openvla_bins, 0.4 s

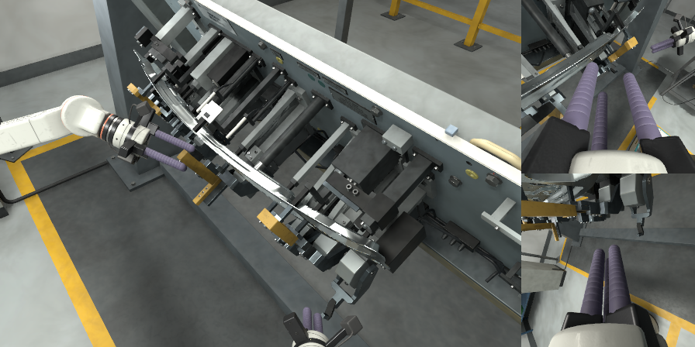R 98 284 788, 10 -19 98, 99 1 -10, 10. L -174 -30 912, 91 41 9, -9 41 -91, 46. Camera 1800, 0 -73 -69

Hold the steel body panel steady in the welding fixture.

164 163 183 127 129 128 1 148 128 125 132 124 144 101
